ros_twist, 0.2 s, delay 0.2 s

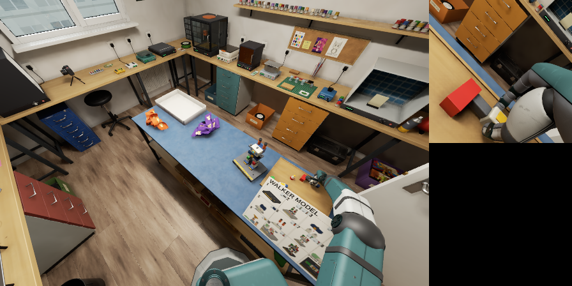R 640 466 832, 1 -2 -100, 78 63 0, 10, tips 16 28 124, 15 63 126, 6 44 71. Base. Head 77 52. Camera -43 246 1688, 14 60 -79, 98 -22 0

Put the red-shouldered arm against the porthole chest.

twist: {linear: {x: -0.007, y: 0.014, z: -0.003}, angular: {x: -0.33, y: -0.45, z: 0.72}}
gripper: {position: 0.007}
thumb: {thumb_x: 0.000, thumb_y: 0.000, thumb_z: 0.000}
index: {index_x: 0.000, index_y: 0.000, index_z: 0.000}
middle: {middle_x: 0.000, middle_y: 0.000, middle_z: 0.000}
cmd_vel: {linear: {x: 0.000, y: 0.000}, angular: {z: 0.00}}
head: {pan: 0.00, tilt: 0.00}
